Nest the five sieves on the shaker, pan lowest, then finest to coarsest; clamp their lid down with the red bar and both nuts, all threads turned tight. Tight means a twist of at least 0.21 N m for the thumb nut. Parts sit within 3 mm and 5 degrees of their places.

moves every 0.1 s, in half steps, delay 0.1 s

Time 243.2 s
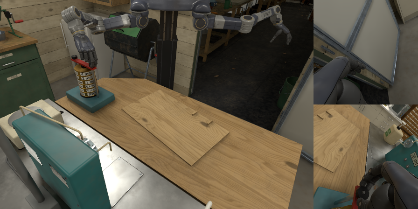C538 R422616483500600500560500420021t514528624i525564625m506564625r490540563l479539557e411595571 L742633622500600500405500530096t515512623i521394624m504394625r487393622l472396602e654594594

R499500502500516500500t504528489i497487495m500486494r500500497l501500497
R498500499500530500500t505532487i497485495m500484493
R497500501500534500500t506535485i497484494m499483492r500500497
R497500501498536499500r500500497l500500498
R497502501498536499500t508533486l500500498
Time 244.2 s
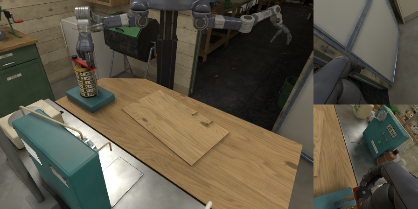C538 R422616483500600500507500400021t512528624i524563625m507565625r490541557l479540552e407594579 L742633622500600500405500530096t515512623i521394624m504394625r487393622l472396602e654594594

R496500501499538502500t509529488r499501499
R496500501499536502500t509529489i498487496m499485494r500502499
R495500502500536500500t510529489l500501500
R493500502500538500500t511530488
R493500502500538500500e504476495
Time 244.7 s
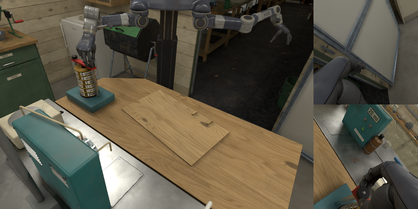C538 R422616482500600500473500404021t511528624i524563625m507565626r490543556l478542551e407592579 L742633622500600500405500530096t515512623i521394624m504394625r487393622l472396602e654594594

R493500502500538500500
R493500502502538501500t512529489
R490502503502536501500
R490502505499522502500t511528490i497491497m498484493
R490500505501510503500t511527490
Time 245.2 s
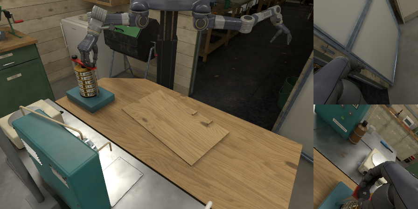C538 R423616482500600499447499415020t512528624i524561625m507566626r490543556l478542551e409588576 L742633622500600500405500530096t515512623i521394624m504394625r487393622l472396602e654594594

hold
Rt511527490
R489502507500506500500
R487502506500518500500
R487500506502530501500
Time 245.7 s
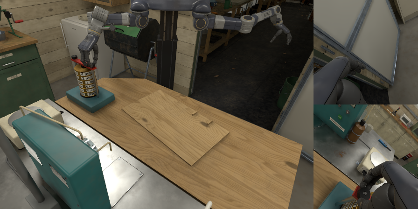C538 R423616482500600499443499418020t513528624i523561625m506566626r490543556l478542551e410587575 L742633622500600500405500530096t515512623i521394624m504394625r487393622l472396602e654594594

R489500507502524501500
hold
hold
Rt509521493i499493497m500487494
Rt503507498i500498499m500495498
Rt500499500i500501500m500501500
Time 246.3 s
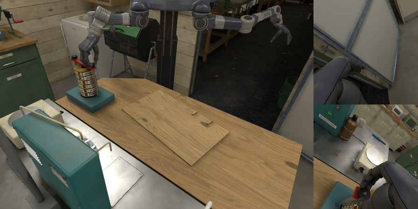C538 R423615482500600499436500424021t513528624i524561625m507566626r490543556l478542551e411586573 L742633622500600500405500530096t515512623i521394624m504394625r487393622l472396602e654594594

Rt500498500i499502500m499502500
R492502506t500498500i499503500m499503500
Rt499497500i499503500m500505500
Rt500490500i500513500m500511500r500498504l501498502
Rt501481500i500523500m500516500r500499503l501497503
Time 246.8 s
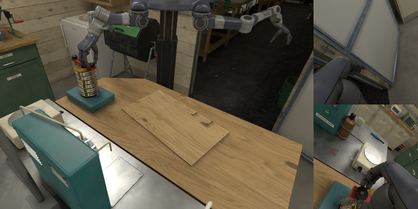C538 R421615483500600500434500425033t513522624i523568625m506572626r490543557l478541551e410586574 L742633622500600500405500530096t515512623i521394624m504394625r487393622l472396602e654594594

Rt501486500i501517500r500498507l500499504
Rt501493500m500507499r500500504l500499503
Ri501500500r500499503
Ri500499500r500500502l500500502
R499498502r500500502l500500502
R499482502r500500502
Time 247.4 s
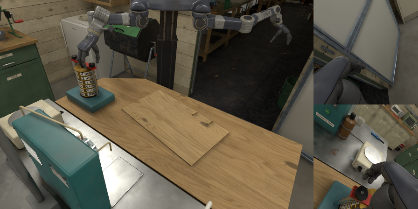C538 R421615483500600500434500425061t515509624i524584625m506584625r490541563l478539556e411586573 L742633622500600500405500530096t515512623i521394624m504394625r487393622l472396602e654594594

R502464505r500500502l501500502
R512448519500498500500
R524442534r500499501l501500502e499490504
R534448548500498500500e497500503
R540460555500496500500l500500501e496504505
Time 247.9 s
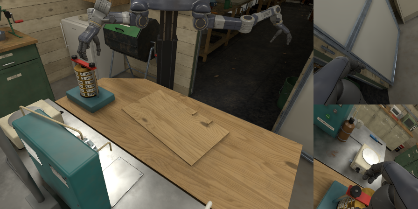C538 R425603487500600500435500424061t515509624i524584625m506585625r490540566l479539559e411583574 L742633622500600500405500530096t515512623i521394624m504394625r487393622l472396602e654593594

R534470548e496506505
R524480534e501506496
R511492517503498499500e501506496
hold
hold
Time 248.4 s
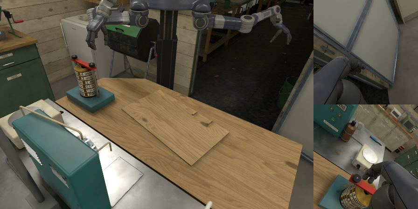C538 R432597496500600500437500422061t515509624i524584625m506585625r490540566l479539560e410584574 L742633622500600500405500530096t515512623i521394624m504394625r487393622l472396602e654594594

hold
R499502504
hold
R499502502
hold
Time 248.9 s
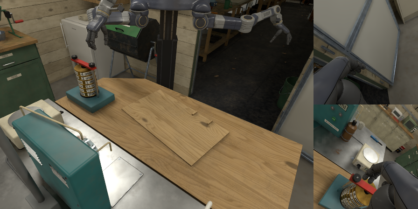C538 R432597496500600500437500422061t515509624i524584625m506585625r490540566l479539560e410584574 L742633622500600500405500530096t515512623i521394624m504394625r487393622l472396602e654594594

hold
hold
hold
hold
hold
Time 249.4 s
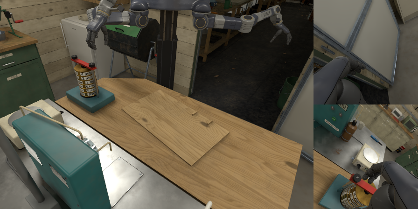C538 R432597496500600501437500422061t515509624i524584625m506585625r490540566l479539560e410584574 L742633622500600500405500530096t515512623i521394624m504394625r487393622l472396602e654594594

done
